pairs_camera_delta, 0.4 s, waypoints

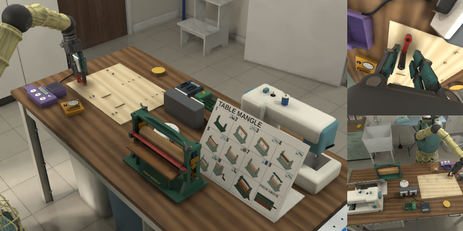R -495 -251 2314, 18 91 39, 76 -38 54, 35. Base. Camera 1204, -1 -82 -57

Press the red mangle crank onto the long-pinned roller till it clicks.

position x=+0 y=+34 z=+24 | base forward=+0 left=+0 turn_left=+0.0
